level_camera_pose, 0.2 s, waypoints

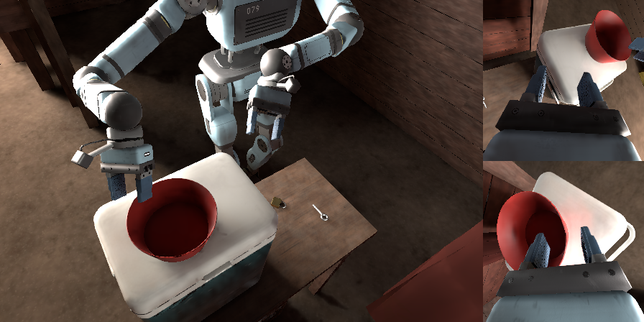R -211 554 352, 7 77 -63, -94 25 21, 55. L 77 527 521, -16 55 -82, -97 -25 2, 55. Camera 1089, 3 78 63, 100 -4 0
R447638338507577437406525521055 L519632380484555418403475502055

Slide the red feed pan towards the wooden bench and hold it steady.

R448643334507577437406525521055
